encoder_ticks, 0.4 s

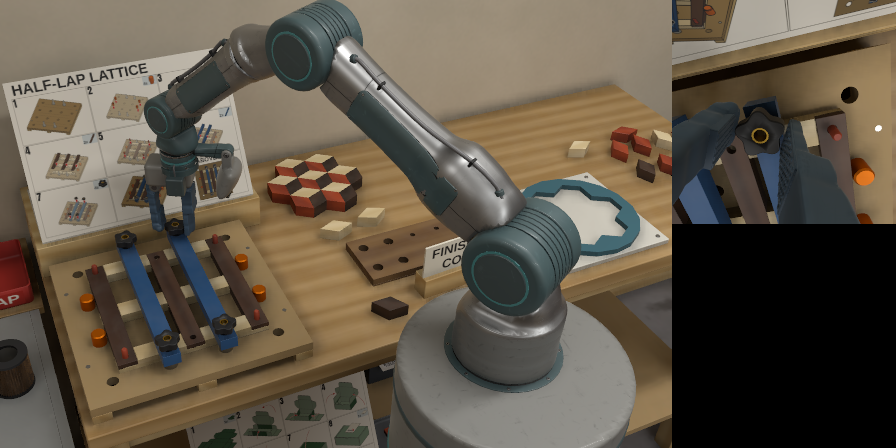R joints -29 55 76 0 49 -123, 617 318 95, 0 0 -100, -48 -88 0, 40. Torso joints 298. Base. Camera -655 604 1077, 72 -34 -60, -41 -91 2
1723,2676,2913,2045,2601,653,40,298,0,0,2048

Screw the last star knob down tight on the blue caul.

1706,2672,2920,2048,2595,1293,31,298,0,0,2048
